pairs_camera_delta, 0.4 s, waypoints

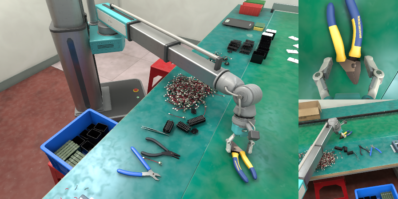R 305 175 685, -2 96 27, -100 -4 4, 57. Camera 1343, -1 -76 -65

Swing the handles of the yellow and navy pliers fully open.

position x=+0 y=-15 z=-12
